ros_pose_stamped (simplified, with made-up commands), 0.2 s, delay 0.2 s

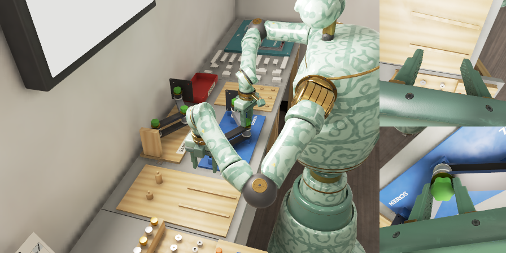R 339 -5 107, 0 1 -100, 32 95 1, 32. L 370 368 168, 0 -1 -100, -100 -3 0, 60. Base. Camera -27 1202 1018, 38 -71 -59, -91 -41 -8
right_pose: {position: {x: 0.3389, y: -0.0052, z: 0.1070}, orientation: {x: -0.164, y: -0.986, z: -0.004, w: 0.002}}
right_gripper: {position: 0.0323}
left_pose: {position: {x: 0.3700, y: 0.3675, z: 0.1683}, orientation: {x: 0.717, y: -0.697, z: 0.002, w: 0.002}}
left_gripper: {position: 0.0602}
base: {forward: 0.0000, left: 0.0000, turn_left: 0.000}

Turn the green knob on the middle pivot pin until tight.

right_pose: {position: {x: 0.3392, y: -0.0063, z: 0.1054}, orientation: {x: -0.014, y: -1.000, z: 0.002, w: -0.001}}
right_gripper: {position: 0.0473}
left_pose: {position: {x: 0.3701, y: 0.3675, z: 0.1684}, orientation: {x: 0.717, y: -0.697, z: 0.002, w: 0.002}}
base: {forward: 0.0001, left: 0.0000, turn_left: 0.000}
